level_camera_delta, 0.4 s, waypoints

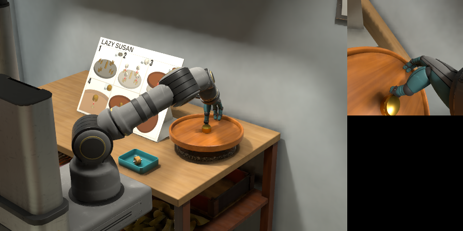R 121 841 1786, 0 100 0, 48 0 88, 58, tips 19 6 104, 20 77 106, 6 76 106. Base. Camera 917, -1 42 91, 100 1 0

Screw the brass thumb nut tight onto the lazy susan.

R502501498500500500501t490498500i500500500m500500500 B500500500
